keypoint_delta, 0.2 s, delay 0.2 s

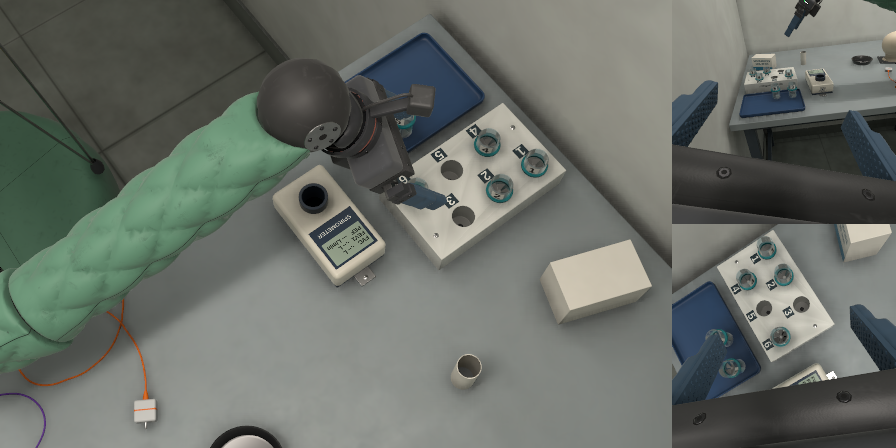R 80 858 441, 57 80 16, 28 -1 -96, 110. L -219 811 967, 54 7 -84, -81 31 -49, 110. Camera 1076, -1 92 38, 100 1 0

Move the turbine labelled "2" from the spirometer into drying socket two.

done
